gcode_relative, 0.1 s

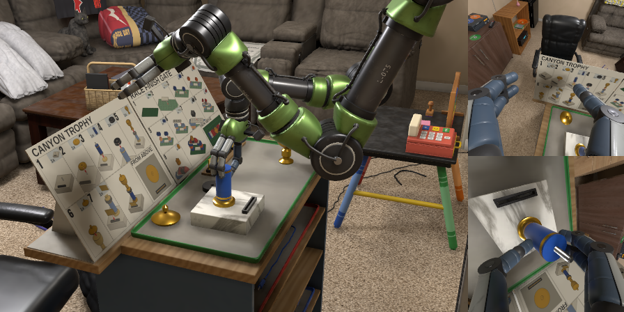R 540 85 928, 8 51 -86, 13 85 52, 38, tips 0 -28 144, 12 27 146, -12 26 146. L 648 319 1229, 81 14 -57, 17 -98 0, 87, tips 0 53 146, 12 -51 147, -12 -52 147. Base. Camera -16 1388 1614, 34 -84 -41, -93 -37 -1

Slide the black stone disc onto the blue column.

T1 G91 G1 X-1.5 Y0.1 Z0.0 A0.0 B0.1 C-11.9 S22.8
T1 M100 (thumb) 0.0 -0.2 1.1
T1 M100 (index) 0.0 1.0 0.0
T1 M100 (middle) 0.0 1.9 1.1
T2 G91 G1 X0.0 Y0.0 Z0.0 A0.0 B0.0 C0.0 S87.5
